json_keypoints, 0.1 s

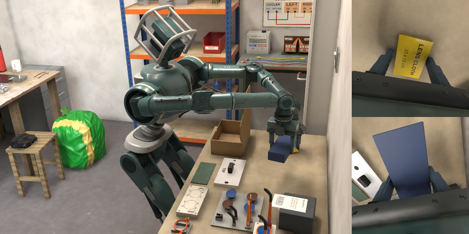R 609 -97 148, 1 1 -100, 100 -1 1, 68. L 577 160 12, 0 0 -100, -79 -61 0, 71. Base. Camera 962 -1481 940, -47 78 -42, 87 49 -6
{"right": {"points": [608.6, -98.4, 268.0, 565.3, -97.0, 147.7, 653.1, -97.8, 148.2]}, "left": {"points": [577.3, 159.8, 132.0, 541.4, 131.7, 12.0, 613.5, 187.7, 12.1]}, "base": [0.0, 0.0, 0.000]}

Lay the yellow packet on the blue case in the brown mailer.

{"right": {"points": [608.8, -98.5, 268.3, 566.9, -97.0, 148.1, 651.7, -97.9, 148.5]}, "left": {"points": [577.7, 160.2, 131.0, 542.1, 132.4, 11.4, 611.9, 186.6, 10.7]}, "base": [-0.1, -0.1, 0.000]}
